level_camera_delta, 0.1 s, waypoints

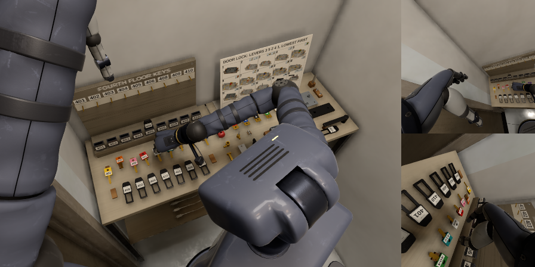R -135 976 576, -20 86 47, -93 -1 -36, 22, tips 15 21 125, 15 73 125, 6 43 74, -10 40 66, -22 40 59. L -175 300 339, 0 100 0, 73 0 -69, 96, tips 15 12 123, 21 -106 124, 4 -106 125, -13 -107 122, -28 -104 102. Base. Camera 1061, 1 84 55, 100 -1 0

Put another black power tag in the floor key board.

R527513471465501486501t500499500i500500500m500500500r500500499l500500500 L500500501 B500500500
